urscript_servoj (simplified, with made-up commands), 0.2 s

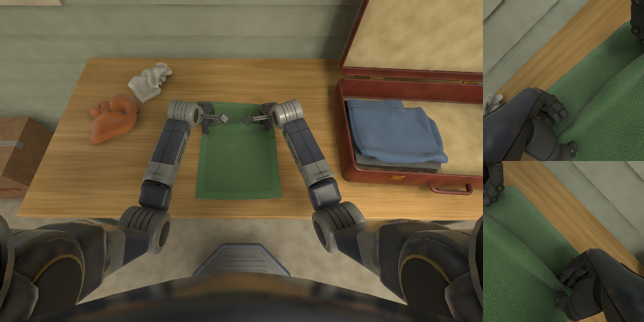R joints -2 25 -17 68 1 -55 10, 585 -88 816, 0 0 -100, 99 16 0, 13, tips 16 37 122, 20 63 124, 4 67 124, -12 64 122, -28 66 109. L joints -2 24 -10 69 3 -55 3, 589 121 817, 1 -1 -100, -99 15 -1, 39, tips 15 -20 124, 21 -73 126, 4 -73 125, -13 -74 122, -27 -76 109. Torso joints 656. Base. Head 0 63. Camera 95 0 1497, 45 0 -89, 0 -100 0
right: servoj([-0.0338, 0.4329, -0.2900, 1.1805, 0.0125, -0.9571, 0.1781])
right: rq_move(221)
right: set_thumb([0.016, 0.037, 0.122])
right: set_index([0.020, 0.063, 0.124])
right: set_middle([0.004, 0.067, 0.124])
right: set_ring([-0.012, 0.064, 0.122])
right: set_little([-0.028, 0.066, 0.109])
left: servoj([-0.0285, 0.4130, -0.1697, 1.1978, 0.0441, -0.9517, 0.0487])
left: rq_move(152)
left: set_thumb([0.015, -0.020, 0.124])
left: set_index([0.021, -0.073, 0.126])
left: set_middle([0.004, -0.073, 0.125])
left: set_ring([-0.013, -0.074, 0.122])
left: set_little([-0.027, -0.076, 0.109])
set_torso([0.656])
set_base([0.000, 0.000, 0.0000])
set_head([0.0003, 1.0986])

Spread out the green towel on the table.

right: servoj([-0.0347, 0.4350, -0.2898, 1.1709, 0.0139, -0.9547, 0.1787])
right: rq_move(198)
right: set_thumb([0.015, 0.029, 0.124])
right: set_index([0.021, 0.067, 0.125])
right: set_middle([0.004, 0.068, 0.125])
right: set_ring([-0.013, 0.067, 0.122])
right: set_little([-0.028, 0.069, 0.109])
left: servoj([-0.0290, 0.4112, -0.1698, 1.1885, 0.0449, -0.9486, 0.0488])
left: rq_move(183)
left: set_thumb([0.016, -0.031, 0.122])
left: set_index([0.021, -0.068, 0.124])
left: set_middle([0.004, -0.072, 0.125])
left: set_ring([-0.013, -0.068, 0.122])
left: set_little([-0.027, -0.070, 0.109])
